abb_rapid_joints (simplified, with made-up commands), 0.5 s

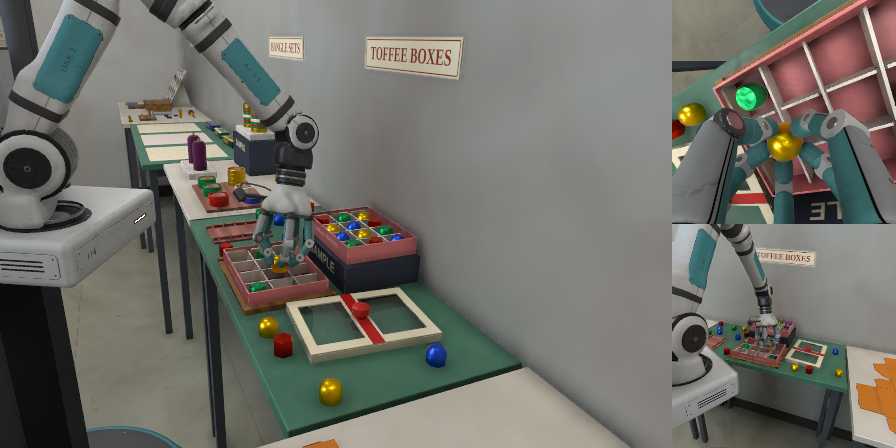R joints -23 21 118 -17 53 -2, 461 106 65, -8 -30 -95, 79 57 -25, 29, tips 0 -22 146, 22 -7 146, 13 18 146, -13 18 146, -20 -7 146. Torso joints 605. Base. Camera 631 -782 473, -6 94 -34, 100 8 3
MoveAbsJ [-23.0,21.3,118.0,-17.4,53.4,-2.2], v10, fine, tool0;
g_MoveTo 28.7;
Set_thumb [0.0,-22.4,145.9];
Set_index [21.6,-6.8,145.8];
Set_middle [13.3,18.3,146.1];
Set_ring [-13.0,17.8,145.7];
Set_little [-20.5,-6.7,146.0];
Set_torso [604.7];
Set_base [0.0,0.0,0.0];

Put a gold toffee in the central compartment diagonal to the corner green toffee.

MoveAbsJ [-25.1,22.5,118.6,-16.8,52.0,-0.2], v50, fine, tool0;
g_MoveTo 13.3;
Set_thumb [0.0,-16.4,143.0];
Set_index [14.6,-3.9,141.9];
Set_middle [8.8,11.1,142.1];
Set_ring [-9.4,12.4,142.7];
Set_little [-13.6,-4.9,142.6];
Set_base [0.2,0.1,0.0];
